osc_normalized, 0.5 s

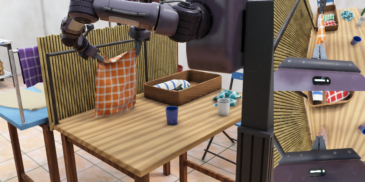R 574 -141 306, 24 -4 -97, -96 13 -24, 2. L 607 86 309, 4 -80 -60, -96 13 -25, 2. Camera -448 1068 583, 62 -72 -29, -77 -64 -5

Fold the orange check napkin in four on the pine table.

[-0.202, 0.025, -0.204, 0.007, 0.065, -0.007, 1.00, -0.206, 0.032, -0.201, 0.009, 0.064, 0.004, 1.00]
